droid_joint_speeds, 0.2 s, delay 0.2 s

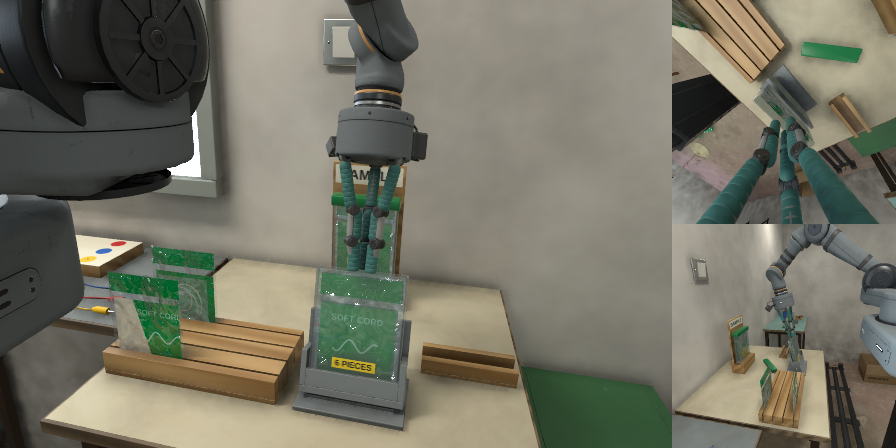R joints 78 -61 45 91 -23 68 59, 414 -270 994, -26 1 -97, 97 -2 -26, 12. Torso joints 869. Camera -135 -344 1233, 93 19 -32, 21 -98 2

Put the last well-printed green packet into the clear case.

[-0.04, -0.36, -0.28, 0.27, 0.19, -0.15, 0.37, 0.78, 0.000]
